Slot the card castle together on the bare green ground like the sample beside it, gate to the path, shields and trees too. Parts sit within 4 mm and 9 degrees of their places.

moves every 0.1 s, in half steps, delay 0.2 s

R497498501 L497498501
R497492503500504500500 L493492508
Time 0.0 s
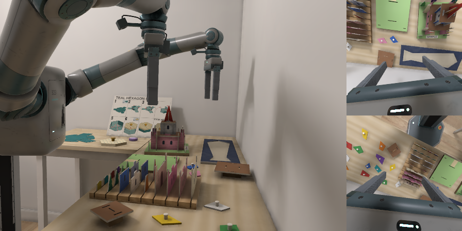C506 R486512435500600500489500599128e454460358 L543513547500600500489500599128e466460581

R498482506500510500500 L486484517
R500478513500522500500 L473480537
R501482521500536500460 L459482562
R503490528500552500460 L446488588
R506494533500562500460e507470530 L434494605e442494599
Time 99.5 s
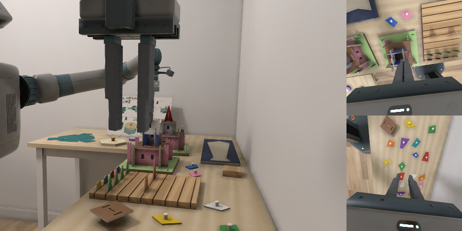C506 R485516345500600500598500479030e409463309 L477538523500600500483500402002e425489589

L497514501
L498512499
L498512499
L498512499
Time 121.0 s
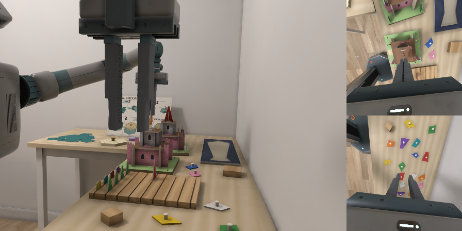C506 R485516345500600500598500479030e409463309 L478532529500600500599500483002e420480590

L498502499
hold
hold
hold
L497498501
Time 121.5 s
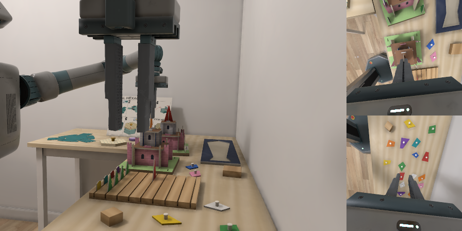C506 R485516345500600500598500479030e409463309 L478534530500600500599500483002e420480591

hold
L500500500
L501502498500498500500
L501506498
L499510497
L498512499
L497514501
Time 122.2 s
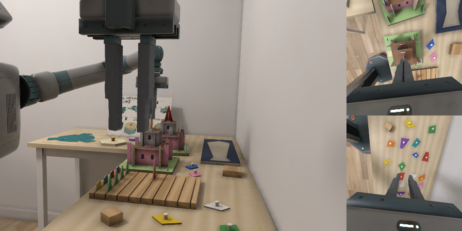C506 R485516345500600500598500479030e409463309 L478535529500600500599500484002e420481590

L497512501
L497512501
L498512499
hold
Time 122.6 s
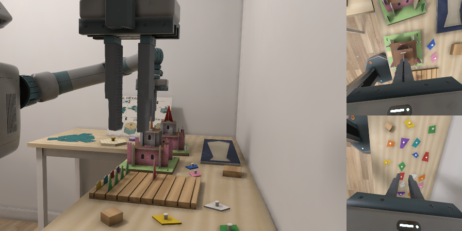C506 R485516345500600500598500479030e409463309 L478537529500600500599500484002e420482591

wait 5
L498500499
hold
hold
hold
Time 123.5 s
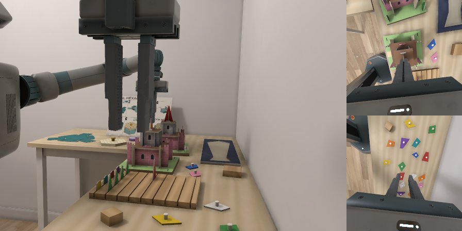C506 R485516345500600500598500479030e409463309 L478538529500600500599500484002e421483591

L499500502500500500510
L499500502500500500507
hold
hold
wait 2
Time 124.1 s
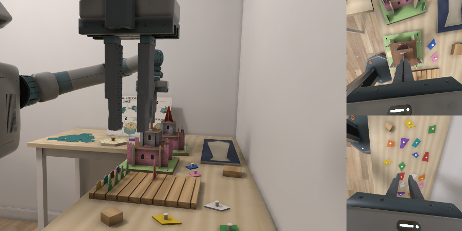C506 R485516345500600500598500479030e409463309 L478538529500600500599500484002e421483591

L497500501
hold
hold
hold
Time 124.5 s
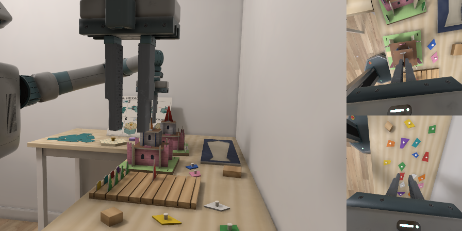C506 R485516345500600500598500479030e409463309 L478539529500600500599500484008e421483591

hold
hold
hold
hold
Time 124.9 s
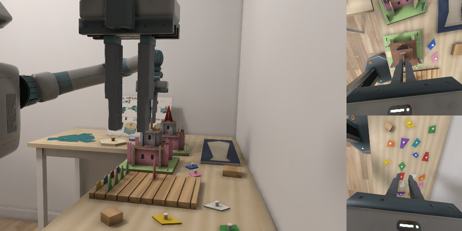C506 R485516345500600500598500479030e409463309 L478539529500600500599500484008e421483591

L498488499
L498476499
L498452499
L497436501e499468489
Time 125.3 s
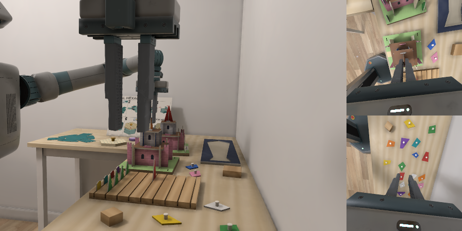C506 R485516345500600500598500479030e409463309 L478538529500600500599500484008e421482591

L496428499e501462485
L498436493
L500456475
L505478453500500500510
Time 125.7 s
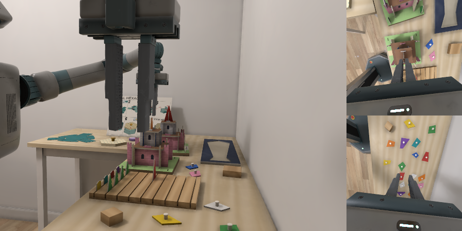C506 R485516345500600500598500479030e409463309 L478528529500600500599500484008e420476589

L510494425
L513504403e554488438
L514522387500502500500e559490429
L515544379e565502423
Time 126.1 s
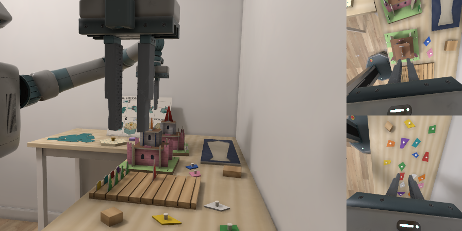C506 R485516345500600500598500479030e409463309 L479524523500600500599500484018e424474585

L515574377e568518421
L515596377
L515612379
L515618385
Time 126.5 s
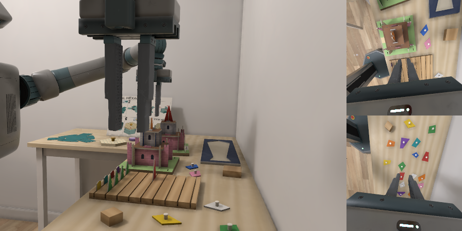C506 R485516345500600500598500479030e409463309 L483533500499600501599501484018e438475568

L512612401e556554426
L509598421
L506572449
L503548472499502497500
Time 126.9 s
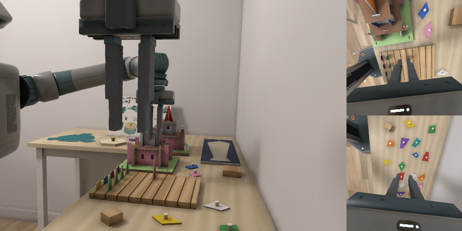C506 R485516345500600500598500479030e409463309 L485552480499600501599501483018e448484555

L499524489
hold
hold
hold
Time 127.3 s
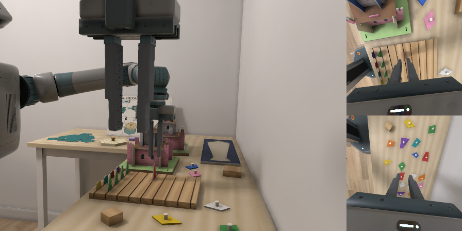C506 R485516345500600500598500479030e409463309 L486561475500600501598500483018e450487552

hold
hold
hold
L499496504
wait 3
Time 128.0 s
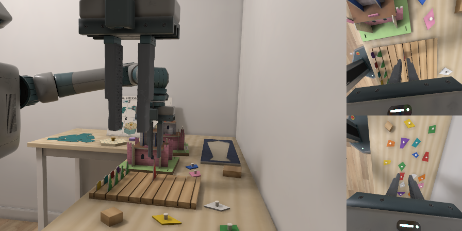C506 R485516345500600500598500479030e409463309 L486561475500600500598500483018e450487552

L497506501
L497516501
L496534501
L496544501500498500500
L497542501
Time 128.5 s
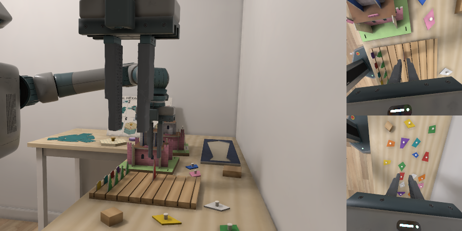C506 R485516345500600500598500479030e409463309 L486562475500600500598500483018e450489552

L497532501
hold
hold
hold
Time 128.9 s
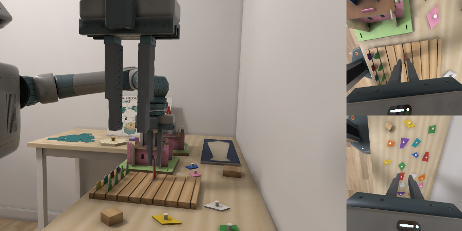C506 R485516345500600500598500479030e409463309 L486569475500600500599500484018e451493552

L497500503498500499482
hold
hold
L497498501
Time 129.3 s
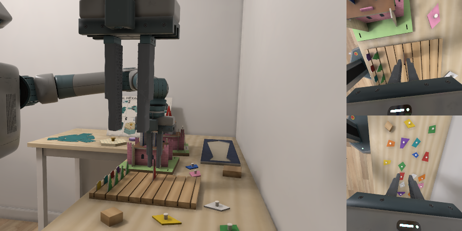C506 R485516345500600500598500479030e409463309 L486569475500600500599500484004e451493552

hold
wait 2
L497486501
L497470501e500482494
L497440503500502500500e496464494
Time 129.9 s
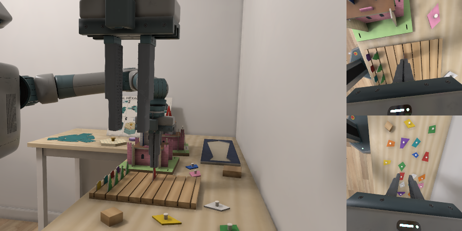C506 R485516345500600500598500479030e409463309 L486569475500600500599500483002e451493553

L498414506500504500500e490448497
L496388518500514500500
L494370532500526500500
L491362554500542500500
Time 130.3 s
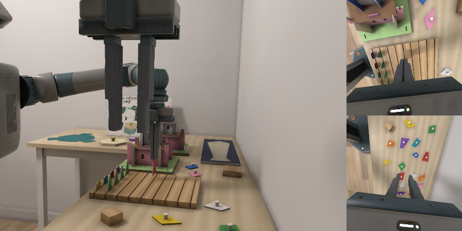C506 R485516345500600500598500479030e409463309 L486557476500600500598500481002e449485553

L487360572500556500500
L485360584500566500500e457448547
L484362587502570501500
L484376587502572501500
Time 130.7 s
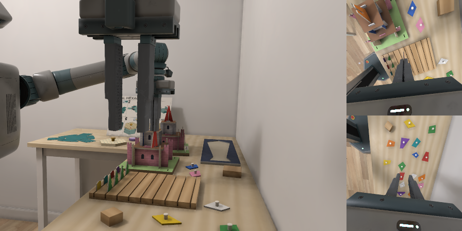C506 R485516345500600500598500479030e409463309 L485536484500600499591499458002e444478558

L486396588502572501500e457462543
L485430590500572500500e455470546
L485456590500572500500e450472551
L485480590500574500500e451486553
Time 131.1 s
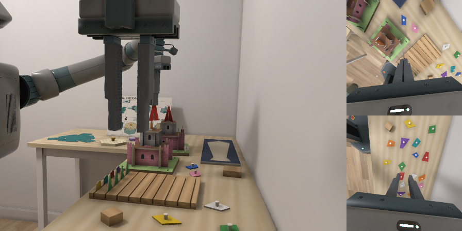C506 R485516345500600500598500479030e409463309 L482514501500600500561500421002e434468569

L485490590500574500500e457502553
L486498588502572501500e458506551
L486500586502570501500e459506548
L487506578502562501500e463508543
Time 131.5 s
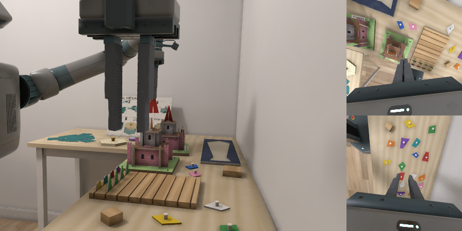C506 R485516345500600500598500479030e409463309 L480512516500600499522500402002e426467578

L488510563500552500500
L490520543500536500500
L494526525500522500500
L496520513
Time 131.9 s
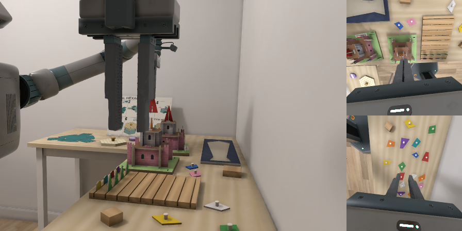C506 R485516345500600500598500479030e409463309 L479514528500600500490500401002e420469585

L498510506500504500500
hold
hold
hold
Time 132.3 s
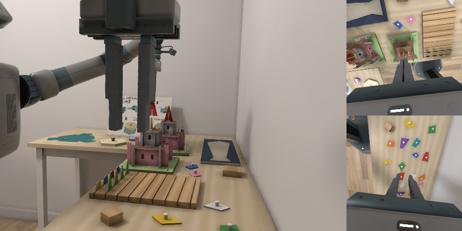C506 R485516345500600500598500479030e409463309 L478517529500600500485500401002e420471587

hold
hold
L496500499
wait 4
L497500503
L497502503
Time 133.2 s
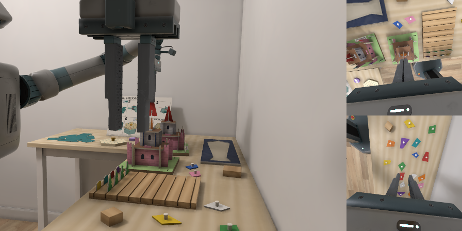C506 R485516345500600500598500479030e409463309 L478517529500600500485500401002e420471587

L496506505
L497510503
L497512501
L497514501
L499514502
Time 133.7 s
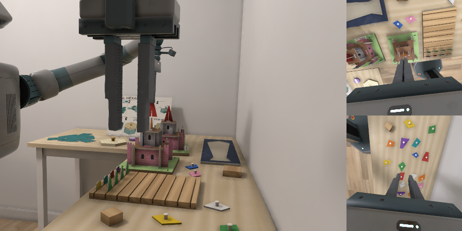C506 R485516345500600500598500479030e409463309 L478518529500600500485500401002e420472588

L499514502
L499512502
L497512501501502498500
L497512501
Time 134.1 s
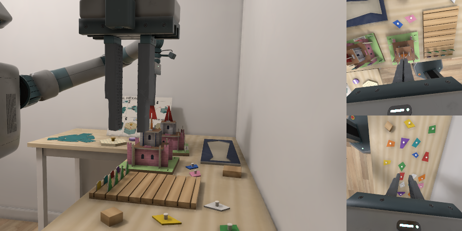C506 R485516345500600500598500479030e409463309 L478521529500600500485500401002e420474588

L496512499
L498514499
L498514499
L497514501
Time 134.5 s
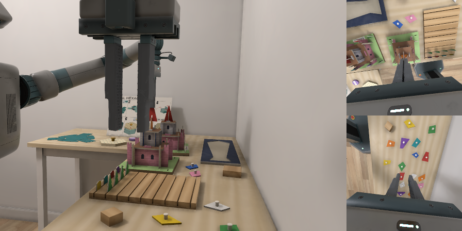C506 R485516345500600500598500479030e409463309 L478523529500600500484500401002e420475589

L497512501
L497512501
L497512501
L497514501
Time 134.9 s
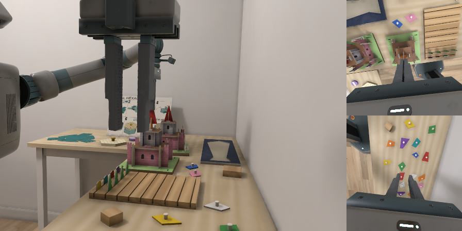C506 R485516345500600500598500479030e409463309 L478526529500600500484500401002e420476589

L497514501e500500500
L497514501e503502499
L497512501
L498512499
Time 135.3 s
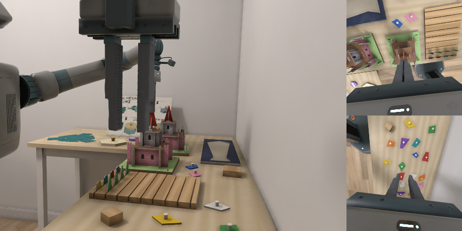C506 R485516345500600500598500479030e409463309 L478528530500600500484500401002e420477590

L497512501
L497512501
L497510501
hold
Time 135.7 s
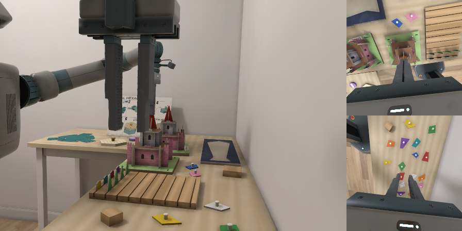C506 R485516345500600500598500479030e409463309 L478531529500600500484500401002e420478590

hold
hold
L497500501500500500516
hold
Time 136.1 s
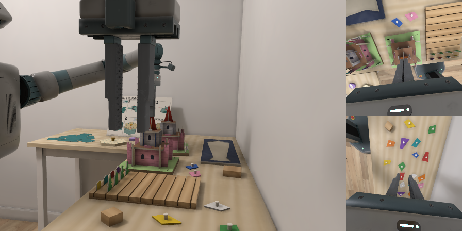C506 R485516345500600500598500479030e409463309 L478532529500600500484500401002e420479590

hold
hold
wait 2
L497486501
L498470499
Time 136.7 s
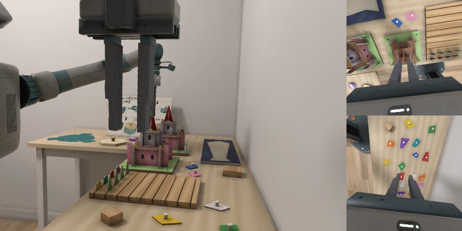C506 R485516345500600500598500479030e409463309 L478532530500600500484500401018e420479590

L497444497500496500500
L494426494500492500500e501464484
L487422483500480500500e501456479
L478430470500468500500e501454477
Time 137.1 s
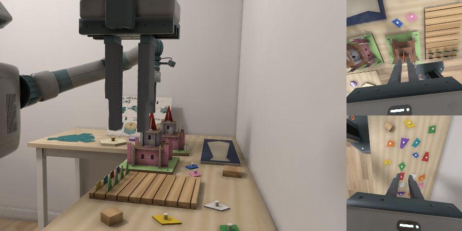C506 R485516345500600500598500479030e409463309 L478525529500600500486500401018e420475589

L468454456500454500500e503462478
L461474445500442500500e505466478
L457492438500434500500e506468477
L456502435500430500500
